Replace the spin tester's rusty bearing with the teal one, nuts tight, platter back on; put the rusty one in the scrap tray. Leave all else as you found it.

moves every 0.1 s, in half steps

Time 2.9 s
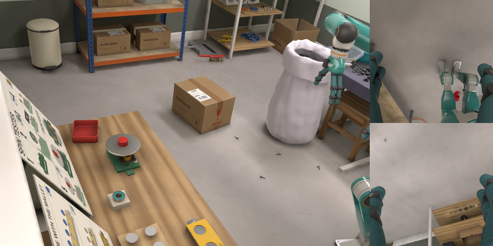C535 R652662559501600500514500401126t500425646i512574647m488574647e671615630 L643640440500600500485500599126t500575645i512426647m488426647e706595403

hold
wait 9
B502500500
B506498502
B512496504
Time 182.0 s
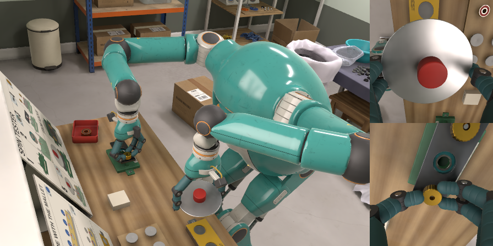C535 R473689473501600500568499573015t500483629i512515630m488516630e455633545 L523668413500600500411500454093t500558645i512446647m488449647e590602382

R498502501498618501500
R498502501500620500500e500502500
R500502500500620500500
R501502502500620500500
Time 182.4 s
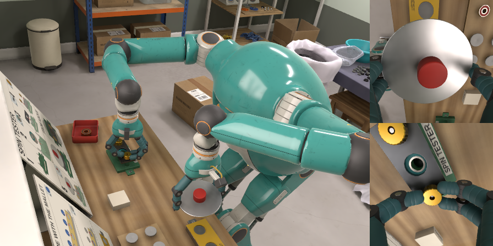C535 R473689474500600500600500494015t500483629i512515630m488516630e455634546 L523668413500600500411500454093t500558645i512446647m488449647e590602382

R501502502500620500500e500500500
R500502500500618500500
R500502500500618500500
R500502500500618500500
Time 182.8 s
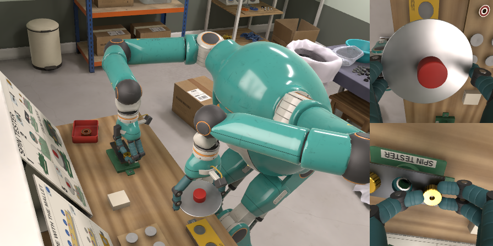C535 R473690474501600500559500419015t500483629i512515630m488516630e455635546 L523668413500600500411500454093t500558645i512446647m488449647e590602382

R500502500500618500500e500500500
R500502500500618500500
R500502500500620500500
R500502500500618500500e500502500
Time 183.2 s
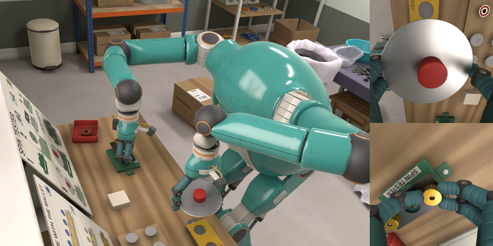C535 R473690474501600500476500403015t500483629i512515630m488516630e455635546 L523668413500600500411500454093t500558645i512446647m488449647e590601382

R500502500500620500500
R500502500500620500500
R500502500500620500500
R499502498499618498500e500502500
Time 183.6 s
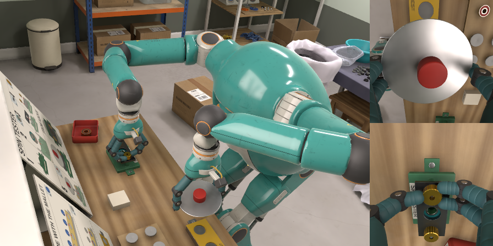C535 R473690473500600500410500457015t500483629i512515630m488516630e455636545 L523668413500600500411500454093t500558645i512446647m488449647e590602382

R499502498499618498500
R499502498500618500500
R500502500500620500500e500502500
R498502501499620498500
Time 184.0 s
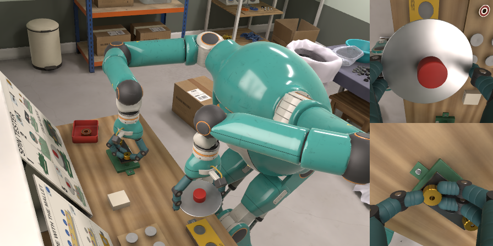C535 R473690473500600500409500542015t500483629i512515630m488516630e455637545 L523668413500600500411500454093t500558645i512446647m488449647e590602382

R498502501499610498500
R500502500500570500500
R500502500500526500500
hold
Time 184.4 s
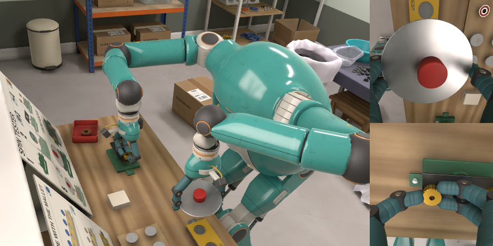C535 R473690473500600500443500582015t500483629i512515630m488516630e455638545 L523668413500600500411500454093t500558645i512446647m488449647e590602382

hold
R500500500500494500500t500503499i500497499m500496499
R500498500500484500500t500499500i500499500m500499500
R500498500500454500500t500498500i500501500m500502500
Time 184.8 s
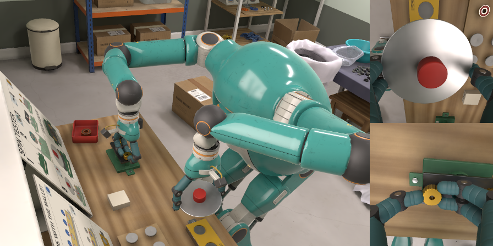C535 R473690473500600500440500580016t500482630i512515631m488515631e455638545 L523668413500600500411500454093t500558645i512446647m488449647e590602382

R500498500499420498500t500497500i500503500m500503500
R501498502500396500500t500497500i500504500m500504500e498490507
R501500502500384500500
R500500500500380500500
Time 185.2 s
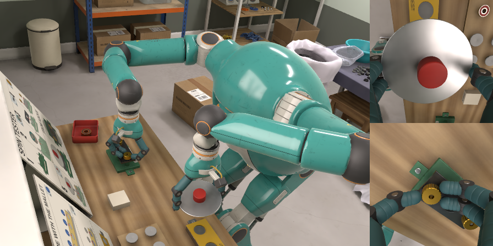C535 R473689473500600500402500521023t500479630i512518631m488519631e455636545 L523668413500600500411500454093t500558645i512446647m488449647e590602382

R500502500500380500500i500502500
R500500500500378500500m500501500e499494502
R501500502500378500500
R500498500500378500500
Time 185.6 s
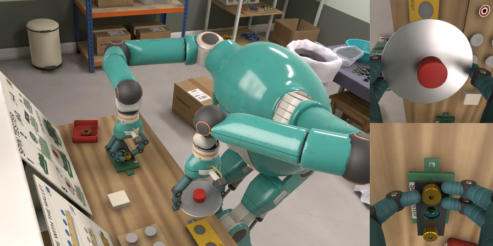C535 R473689474500600500422500438025t500478630i512520631m488520631e455636546 L523668413500600500411500454093t500558645i512446647m488449647e590602382

R498500501500378500500
R498500501500380500500e500492500
R498500501501380502500
R500500500501380502500
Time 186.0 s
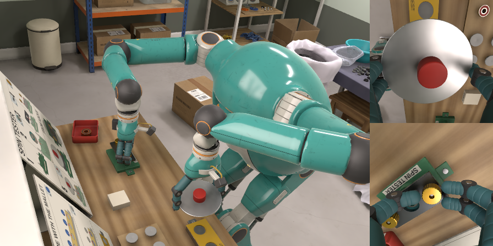C535 R473689474500600500501500400025t500478630i512520631m488520631e455635546 L523668413500600500411500454093t500558645i512446647m488449647e590602382

R500500500502380499500
R500500500500380500500
R500500500500378500500e500492500
R500500500500378500500
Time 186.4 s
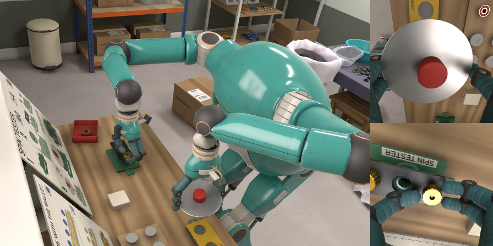C535 R473690474501600500578499438025t500478630i512520631m488520631e455635546 L523668413500600500411500454093t500558645i512446647m488449647e590601382

R499498498500378500500
R500500500500380500500
R500500500501378502500
R500500500501380502500e499492498
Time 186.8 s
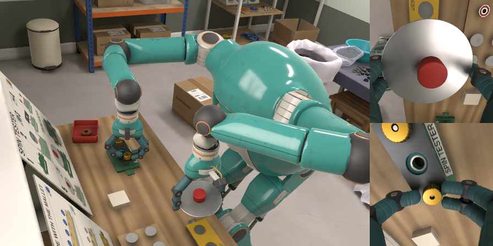C535 R473689473501600500598499522025t500478630i512520631m488520631e455634546 L523668413500600500411500454093t500558645i512446647m488449647e590601382

R501500498500378500500
R500500500500380500500
R500500500500378500500
R500500500500378500500e500494500
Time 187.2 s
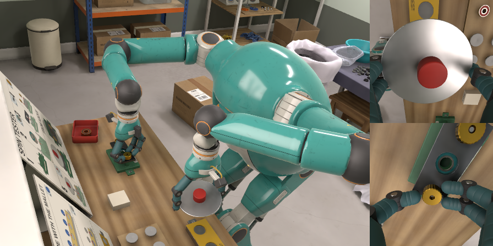C535 R473689473501600500544500590025t500478630i512520631m488520631e455634546 L523668413500600500411500454093t500558645i512446647m488449647e590602382

R502500499500388500500
R500500500501430502500
hold
R500500500500496500500
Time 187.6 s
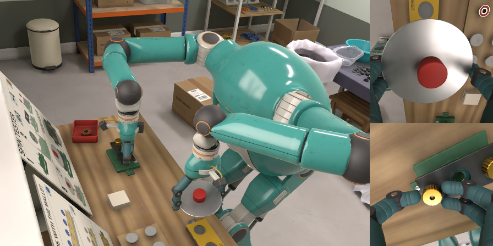C535 R473689473500600500491500600025t500478630i512520631m488520631e455633545 L523668413500600500411500454093t500558645i512446647m488449647e590602382

hold
hold
R501500502500504500500t500505500i500496500m500496500
R501500502500512500500t500506500i500495500m500495500
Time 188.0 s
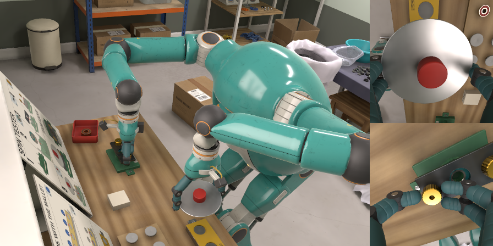C535 R473689473500600500493500600022t500480630i512519631m488519631e455633545 L523668413500600500411500454093t500558645i512446647m488449647e590602382

R500500500500546500500i500495500m500495500
R500500500500582500500t500499500i500495500m500495500
R498500501500604500500i500499500m500495500e500500500
R498500501500614500500t500501498i500498499m500499499
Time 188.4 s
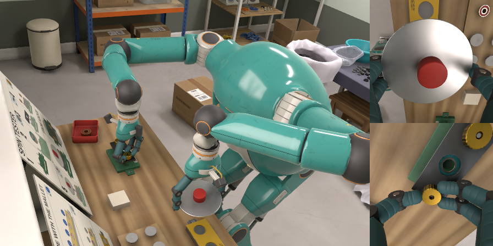C535 R473689473500600500553499585018t500480630i512515631m488515631e455633545 L523668413500600500411500454093t500558645i512446647m488449647e590602382

R500500500498620501500t500506497i500497498m500497498
R500502500498620501500t500510495i500494497m500494496e499500504
R500500500499620498500i500494497m500493496
R500500500499620498500t500509495i500493497m500492496
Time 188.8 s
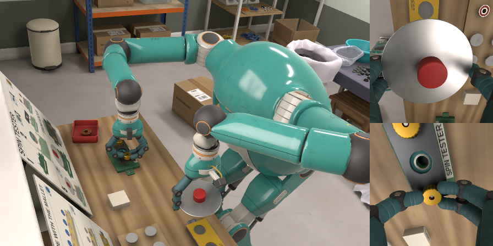C535 R473690474501600500599499513016t500482629i512515630m488515631e455634546 L523668413500600500411500454093t500558645i512446647m488449647e590601382

R500500500500624500500
R500500500500622500500t500509496e500498500
R500500500500620500500
R500500500500620500500
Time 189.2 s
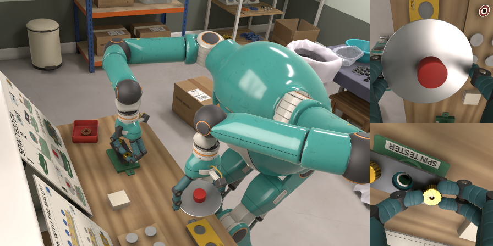C535 R473690474501600500572499430016t500482629i512515631m488515631e455634546 L523668413500600500411500454093t500558645i512446647m488449647e590601382

R500500500500622500500
R500500500500622500500e500500500
R500500500500620500500
R500500500500622500500
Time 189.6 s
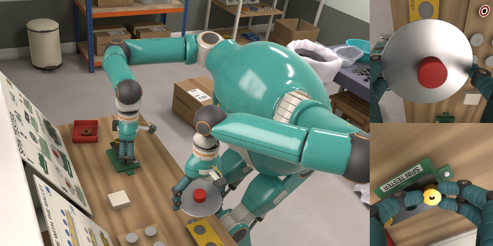C535 R473690474501600500491500400016t500483629i512515631m488515631e455635546 L523668413500600500411500454093t500558645i512446647m488449647e590601382

R500500500500620500500e501500496
R500500500500620500500
R498500501500620500500
R498500501500622500500
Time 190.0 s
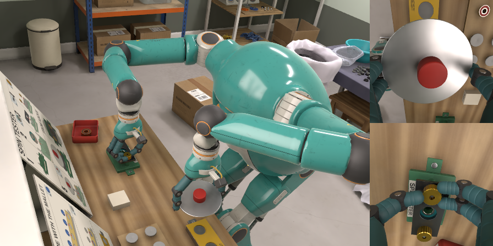C535 R473690473500600500417500445016t500482629i512515631m488515631e455636546 L523668413500600500411500454093t500558645i512446647m488449647e590601382

R500500500499622498500e500500500
R500500500499622498500
R500500500500622500500
R500500500500620500500
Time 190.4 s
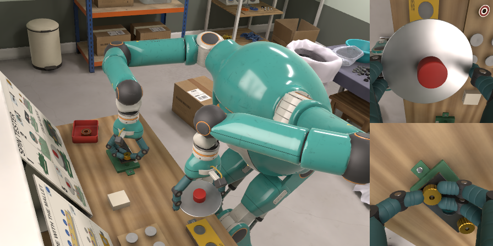C535 R473690473500600500405500531016t500483629i512515631m488515631e455637545 L523668413500600500411500454093t500558645i512446647m488449647e590601382

R500500500499622498500e500502500
R500500500499614498500
R500500500500570500500
R501500502500524500500
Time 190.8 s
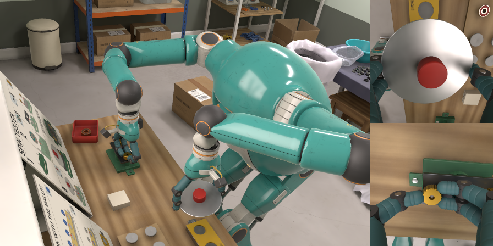C535 R473690473500600500443500582016t500482629i512515631m488515631e455637545 L523668413500600500411500454093t500558645i512446647m488449647e590602382

Rt500507497
Rt500506497i500494497m500493496
Rt500505498i500495498m500494497
R500500500500496500500t500502499i500498499m500498499
R500500500500486500500t500499500i500501500m500501500
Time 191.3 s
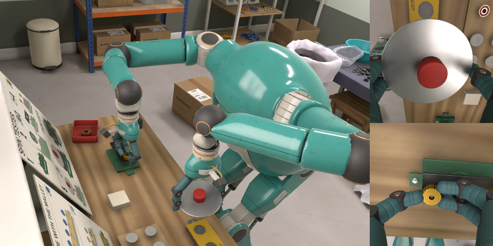C535 R473690473500600500441500581016t500482630i512515631m488515631e455637545 L523668413500600500411500454093t500558645i512446647m488449647e590602382

R501500502500454500500t500498500i500502500m500503500
R501500502500420500500t500497500i500504500m500504500
R500500500500396500500t500497500i500504500m500504500
R500500500500384500500e499492502
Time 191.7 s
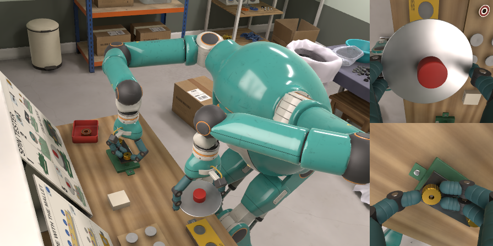C535 R473690473500600500405500532023t500479630i512519631m488519631e455637545 L523668413500600500411500454093t500558645i512446647m488449647e590602382

R500500500500380500500
R501500502500380500500i500501500m500501500
R501500502500380500500
R500500500500378500500t500501500e500492500
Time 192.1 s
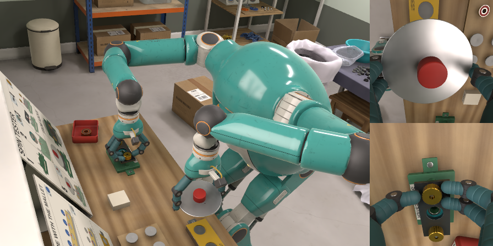C535 R473690474500600500416500446025t500478630i512520631m488520631e455636546 L523668413500600500411500454093t500558645i512446647m488449647e590602382

R500500500500378500500t500501500
R498500501500380500500
R498500501500380500500
R498500501500378500500
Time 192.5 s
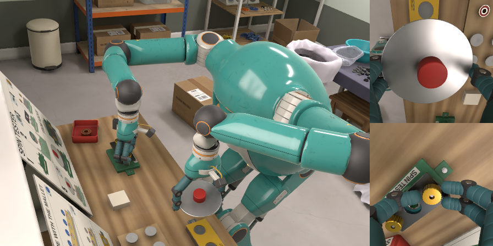C535 R473690474501600500489500401024t500479630i512520631m488520631e455636546 L523668413500600500411500454093t500558645i512446647m488449647e590601382

R500500500501380502500e499492502
R500500500501380502500
R500498500500378500500
R498500501502378499500
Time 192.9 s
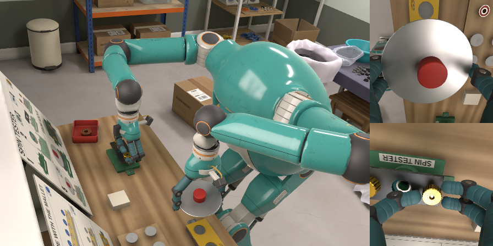C535 R473690474501600500571499430024t500479630i512520631m488520631e455635546 L523668413500600500411500454093t500558645i512446647m488449647e590602382

R498500501501378502500e501494496
R499500498501380502500
R499500498500380500500
R502500499500380500500
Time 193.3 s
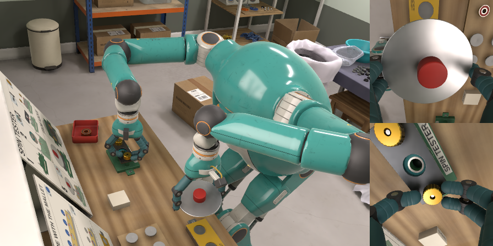C535 R473690473501600500599499511024t500479630i512520631m488520631e455634546 L523668413500600500411500454093t500558645i512446647m488449647e590602382

R502500499500380500500e500494500
R500500500501378502500
R500500500501380502500
R500500500502378499500
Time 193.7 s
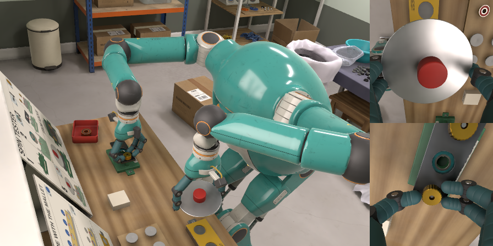C535 R473690473500600500554500584024t500479630i512520631m488520631e455634546 L523668413500600500411500454093t500558645i512446647m488449647e590601382

R500500500500380500500
R502500499500386500500e500496500
R502500501500430500500
R500498500500474500500
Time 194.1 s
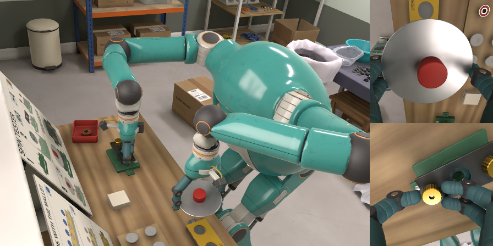C535 R473690473501600500492500600024t500479630i512520631m488520631e455633545 L523668413500600500411500454093t500558645i512446647m488449647e590601382

hold
hold
R500500500500504500500t500504500i500495500m500495500
R500500500500512500500t500505500
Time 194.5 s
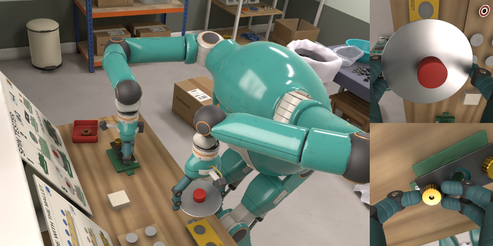C535 R473690473501600500493500600021t500480630i512518631m488518631e455633546 L523668413500600500411500454093t500558645i512446647m488449647e590601382

R500500500500546500500i500495500m500495500
R500500500500582500500t500499500i500495500m500494500
R498502501500606500500i500499500m500494500e499498502
R500502500500614500500t500502498i500497498m500497498
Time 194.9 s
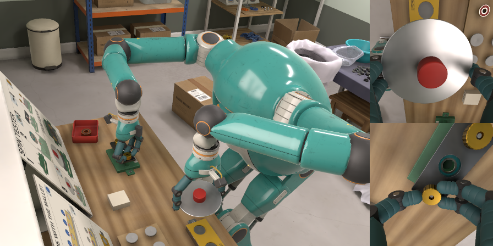C535 R473690473500600500552500585017t500480630i512515631m488515632e455634546 L523668413500600500411500454093t500558645i512446647m488449647e590602382

R500500500500620500500t500507496i500496497m500496496
R500500500500622500500t500510494i500494496m500494495
R500500500500620500500t500509495i500494497e499498504
R500498500498622501500t500509496i500492497m500492496
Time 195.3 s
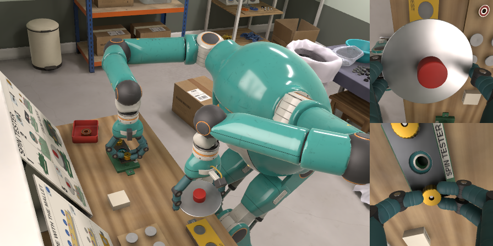C535 R473690474501600500599499512016t500482629i512515630m488515631e455634545 L523668413500600500411500454093t500558645i512446647m488449647e590602382

R498498501498622501500
R498498501500620500500
R500500500500622500500e500500500
R500500500500620500500
